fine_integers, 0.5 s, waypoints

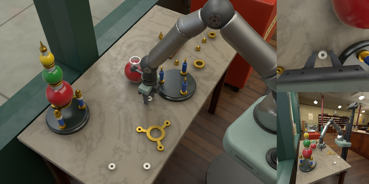R 511 230 14, 0 0 -100, 26 -97 0, 44. Base. Camera -106 814 1085, 49 -41 -77, -67 -74 -3
51056,22982,1424,-31137,-4042,-42,4358,0,0,0

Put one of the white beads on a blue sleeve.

51058,22975,3006,-31184,-4027,87,40,15,-58,1
